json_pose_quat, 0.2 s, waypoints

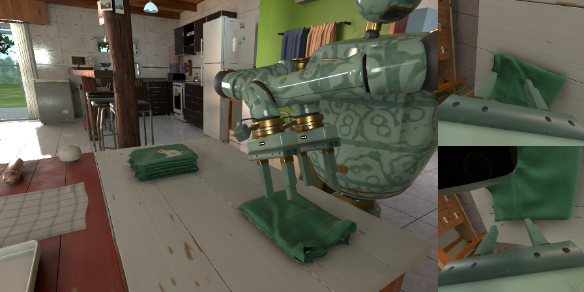R 394 85 101, 2 37 -93, -7 -93 -37, 58. L 515 72 100, 3 37 -93, -7 -93 -37, 58. Base. Camera 884 377 338, -55 -79 -29, -82 57 2
{"right": {"position": [0.394, 0.085, 0.101], "rotation": [0.190, -0.981, 0.036, -0.002], "gripper": 0.058}, "left": {"position": [0.515, 0.072, 0.100], "rotation": [0.188, -0.981, 0.036, -0.008], "gripper": 0.058}, "base": [0.000, 0.000, 0.000]}

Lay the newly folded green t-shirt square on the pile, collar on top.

{"right": {"rotation": [0.190, -0.981, 0.036, -0.003]}, "left": {"rotation": [0.189, -0.981, 0.036, -0.009]}, "base": [-0.003, -0.047, 0.002]}
